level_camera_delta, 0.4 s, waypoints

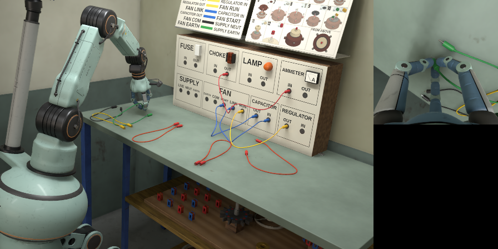R -160 594 1875, 15 97 19, -60 24 -76, 8, tips 0 -13 145, 10 4 145, -11 5 145. Base. Camera 630, 2 34 94, 100 -7 0

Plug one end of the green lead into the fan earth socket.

R500497500500500500492t500506497i486495492m514495492
